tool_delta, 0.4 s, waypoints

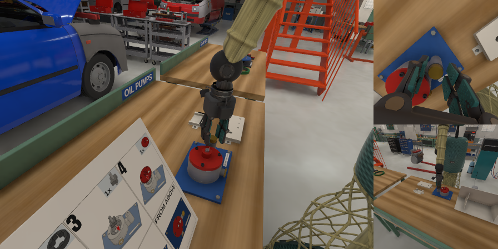R 117 384 526, 0 100 0, 96 0 28, 40. Base. Camera 477, 4 55 84, 100 -8 0

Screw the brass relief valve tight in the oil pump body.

R501504458500500498510 B500500500
